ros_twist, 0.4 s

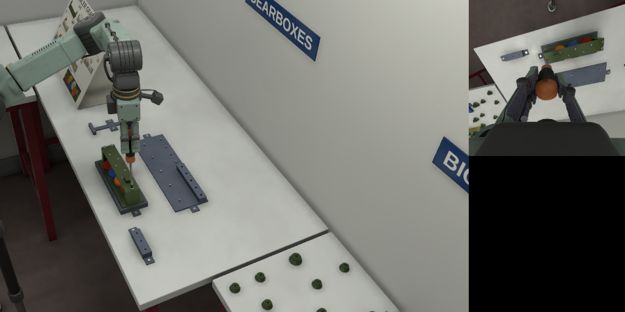R 377 -416 1043, 0 0 -100, 60 80 0, 31. Base. Camera -321 -1193 1921, 63 41 -66, 61 -79 9

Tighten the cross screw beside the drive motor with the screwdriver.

twist: {linear: {x: 0.001, y: 0.000, z: 0.001}, angular: {x: -0.01, y: -0.01, z: -1.73}}
gripper: {position: 0.002}
cmd_vel: {linear: {x: 0.000, y: 0.000}, angular: {z: 0.000}}
